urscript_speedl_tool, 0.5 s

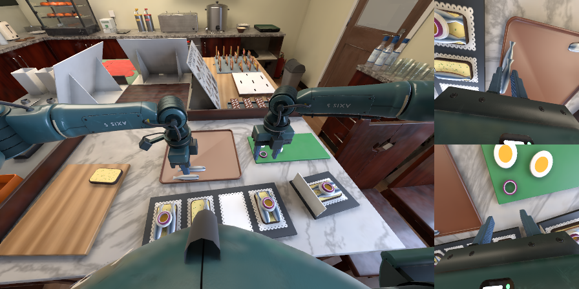R 167 402 348, 0 100 -1, 100 0 8, 56. L -99 403 297, 2 100 1, -4 -1 100, 19. Base. Camera 468, 0 71 71, 100 0 0

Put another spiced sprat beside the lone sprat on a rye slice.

speedl(in_tool([0.176, 0.035, 0.021, 0.00, 0.00, 0.00]), a=5) # right
rq_move(126) # right
speedl(in_tool([-0.041, -0.139, 0.002, 0.01, -0.01, 1.74]), a=5) # left
rq_move(223) # left
set_base([0.000, 0.000, 0.000])
